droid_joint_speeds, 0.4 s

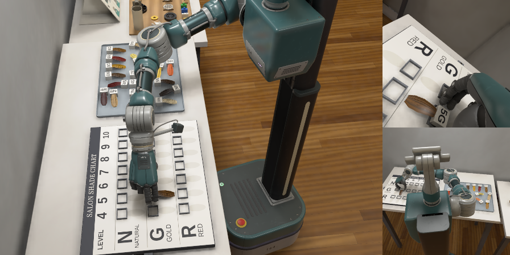R joints 76 -2 -86 68 80 -53 -7, 534 264 42, 0 -1 -100, 26 97 -1, 35, tips 16 22 125, 24 71 125, 6 72 125, -10 41 60, -21 40 55. Torso joints 677. Base. Camera 669 978 1070, -23 -65 -73, -94 34 0

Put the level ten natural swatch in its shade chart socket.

[0.09, 0.37, 0.08, 0.55, -0.02, -0.14, 0.21, 0.63, 0.000, 0.000, 0.000, 0.000, 0.000, 0.000, 0.000, 0.000, 0.000, 0.000, 0.000, 0.003, 0.000, -0.001, 0.003, 0.000, 0.000, 0.000, 0.000]
